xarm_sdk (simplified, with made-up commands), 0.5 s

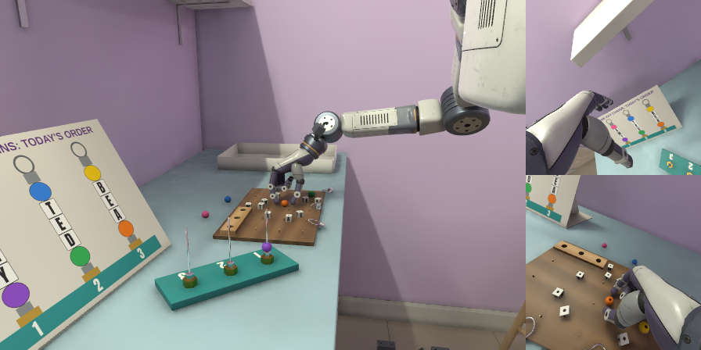R 439 -425 28, 0 35 -94, 100 0 0, 16, tips 15 25 124, 15 69 125, 6 44 74, -10 40 66, -21 39 60. L 625 -19 495, 0 0 -100, -100 0 0, 96, tips 15 12 123, 21 -106 124, 4 -106 125, -13 -107 122, -28 -104 102. Camera 281 565 364, 21 -94 -26, -98 -21 -2
right.set_servo_cartesian([439.5, -424.8, 28.0, -180.0, -20.4, 90.0])
right.set_gripper_position(143)
right.move_thumb(15.2, 25.3, 124.0)
right.move_index(14.8, 69.1, 124.8)
right.move_middle(6.3, 43.8, 74.0)
right.move_ring(-10.2, 40.4, 65.7)
right.move_little(-21.1, 38.7, 59.7)
left.set_servo_cartesian([624.8, -18.9, 495.2, 180.0, 0.0, -90.0])
left.set_gripper_position(850)
left.move_thumb(15.1, 12.0, 123.1)
left.move_index(21.1, -105.7, 124.2)
left.move_middle(4.0, -106.2, 125.3)
left.move_ring(-12.5, -106.9, 121.5)
left.move_little(-28.1, -104.4, 102.2)

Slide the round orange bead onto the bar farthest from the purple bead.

right.set_servo_cartesian([439.6, -423.8, 25.0, -180.1, -20.3, 90.1])
right.set_gripper_position(64)
right.move_thumb(14.7, 31.3, 124.0)
right.move_index(15.0, 63.7, 124.9)
right.move_middle(6.2, 44.0, 74.3)
right.move_ring(-10.2, 40.4, 65.2)
right.move_little(-20.8, 38.6, 59.8)
left.set_servo_cartesian([624.7, -18.9, 495.0, 180.0, 0.0, -90.0])
